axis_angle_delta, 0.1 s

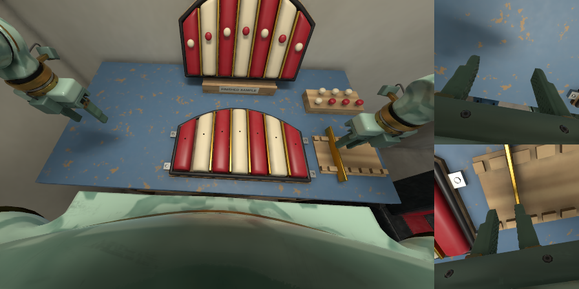R 352 -370 78, 0 1 -100, 0 -100 -1, 22. L 375 379 126, 0 0 -100, 0 -100 0, 68. Base. Head 3 66. Camera 155 3 472, 41 2 -91, 5 -100 0

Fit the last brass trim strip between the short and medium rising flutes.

right position: -0.1 -1.5 -2.1; rotation: -0.99 -0.08 -0.13 0.4
left position: 0.0 0.0 0.0; rotation: 0.89 0.45 -0.07 0.1
base: 0.0 0.0 0.0
